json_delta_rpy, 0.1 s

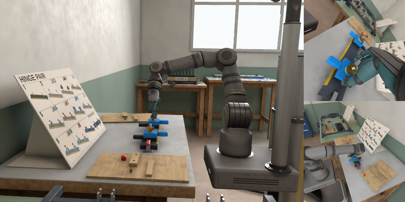R 403 -28 66, 0 -1 -100, 13 99 -1, 41, tips 13 3 105, 13 76 105, 6 37 63. Base. Camera 334 1143 327, 7 -98 -17, -100 -7 2

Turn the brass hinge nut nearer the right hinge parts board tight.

{"arm": {"position": {"x": 0.5, "y": 0.0, "z": -0.5}, "grip": 0.43, "thumb": {"thumb_x": 0.0, "thumb_y": 1.1, "thumb_z": 0.0}, "index": {"index_x": 0.0, "index_y": -1.6, "index_z": 0.0}}}
